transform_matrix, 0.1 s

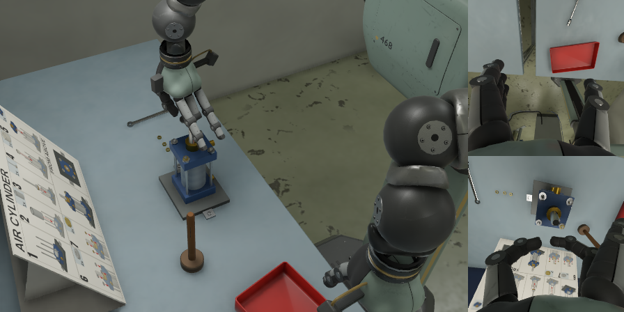R 542 -177 229, 0 1 -100, -26 96 1, 12, tips 0 -16 129, 23 102 130, 0 14 131, -23 100 132. L 537 402 340, 0 0 -100, 0 -100 0, 126, tips 0 76 145, 23 -74 147, 0 -74 147, -23 -74 147. Base. Camera 866 606 996, -35 -60 -72, -88 47 4
right matrix: -0.965 -0.262 0.000 0.542 -0.262 0.965 0.007 -0.177 -0.002 0.007 -1.000 0.229; gripper: 0.012; thumb: 0.000 -0.016 0.129; index: 0.023 0.102 0.130; middle: 0.000 0.014 0.131; ring: -0.023 0.100 0.132
left matrix: 1.000 -0.001 -0.002 0.537 -0.001 -1.000 -0.002 0.402 -0.002 0.002 -1.000 0.340; gripper: 0.126; thumb: 0.000 0.076 0.145; index: 0.023 -0.074 0.147; middle: 0.000 -0.074 0.147; ring: -0.023 -0.074 0.147
base: 0.000 0.000 0.000

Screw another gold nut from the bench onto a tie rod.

right matrix: -0.912 -0.410 0.006 0.538 -0.410 0.912 0.005 -0.201 -0.007 0.002 -1.000 0.233; ring: -0.023 0.102 0.129
left matrix: 1.000 -0.001 -0.002 0.536 -0.001 -1.000 -0.002 0.401 -0.002 0.002 -1.000 0.340
